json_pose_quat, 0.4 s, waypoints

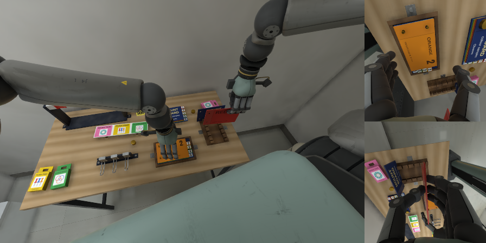R 380 -357 224, -12 7 -99, -96 23 13, 0, tips 0 -7 143, 23 9 146, 0 9 146, -23 8 146. L 391 -89 103, 9 -15 -99, 90 -41 14, 122, tips 0 71 145, 23 -69 146, 0 -69 147, -23 -69 147. Base. Head -22 55. Camera 120 -29 654, 53 -21 -82, -37 -93 0
{"right": {"position": [0.380, -0.357, 0.224], "rotation": [0.027, 0.618, -0.783, -0.064], "gripper": 0.000, "thumb": [0.000, -0.007, 0.143], "index": [0.023, 0.009, 0.146], "middle": [0.000, 0.009, 0.146], "ring": [-0.023, 0.008, 0.146]}, "left": {"position": [0.391, -0.089, 0.103], "rotation": [0.086, 0.839, 0.538, -0.003], "gripper": 0.122, "thumb": [0.000, 0.071, 0.145], "index": [0.023, -0.069, 0.146], "middle": [0.000, -0.069, 0.147], "ring": [-0.023, -0.069, 0.147]}, "base": [0.000, 0.000, 0.000], "head": [-0.380, 0.961]}

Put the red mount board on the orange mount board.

{"right": {"position": [0.378, -0.330, 0.225], "rotation": [0.031, 0.488, -0.852, -0.188], "thumb": [0.000, 0.000, 0.139], "index": [0.023, 0.005, 0.144], "middle": [0.000, 0.005, 0.144], "ring": [-0.023, 0.003, 0.144]}, "left": {"position": [0.396, -0.119, 0.172], "rotation": [0.224, 0.914, 0.337, 0.012], "index": [0.023, -0.069, 0.147], "middle": [0.000, -0.068, 0.147]}}
